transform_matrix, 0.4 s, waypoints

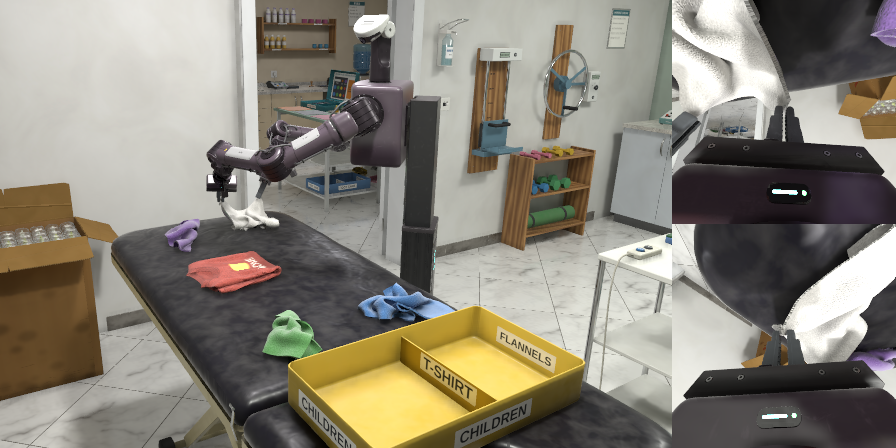R 541 -95 943, 43 0 -90, -19 98 -9, 9. L 659 7 943, 32 -54 -78, 89 44 6, 4. Base. Camera -320 2077 1576, 23 -92 -31, -97 -25 2
right matrix: -0.882 -0.190 0.432 0.541 -0.212 0.977 -0.003 -0.095 -0.422 -0.094 -0.902 0.943; gripper: 0.009
left matrix: -0.310 0.895 0.322 0.659 0.719 0.442 -0.537 0.007 -0.622 0.065 -0.780 0.943; gripper: 0.004
base: 0.000 0.000 0.000

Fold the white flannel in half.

right matrix: -0.757 -0.397 0.519 0.556 -0.452 0.892 0.023 -0.094 -0.472 -0.217 -0.855 0.990; gripper: 0.006
left matrix: -0.301 0.860 0.412 0.650 0.703 0.492 -0.514 0.033 -0.644 0.135 -0.753 0.990; gripper: 0.000
